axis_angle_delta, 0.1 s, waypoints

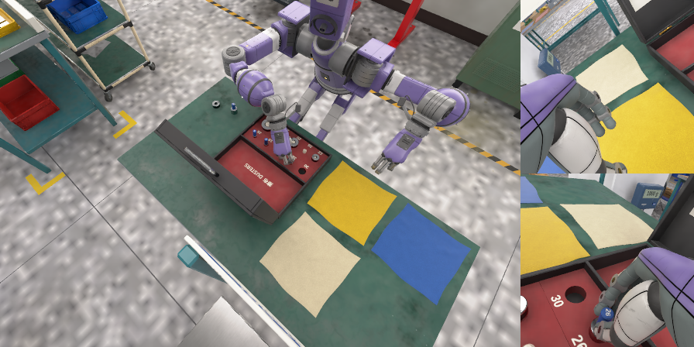R 528 163 60, -17 28 -95, 79 61 4, 6, tips 15 35 124, 23 56 125, 6 57 125, -10 43 56. L 415 441 192, 1 0 -100, -100 0 -1, 40, tips 15 -19 124, 24 -74 125, 7 -74 125, -10 -40 66. Base. Camera 981 405 919, -33 -30 -89, -66 75 -1

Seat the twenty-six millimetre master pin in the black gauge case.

right position: 0.0 0.0 -0.4; rotation: 0.23 0.92 0.31 0.1; gripper: 0.0; thumb: 0.3 1.6 -0.6; index: -0.2 -1.1 -0.5; middle: 0.0 -0.7 -0.3; ring: 0.0 0.0 0.0
left position: 0.0 0.0 0.0; rotation: 0.47 -0.08 -0.88 0.3; thumb: 0.0 0.0 0.0; index: 0.0 -0.1 0.1; middle: 0.0 0.0 0.0; ring: 0.0 0.0 0.0
base: 0.0 0.0 0.0
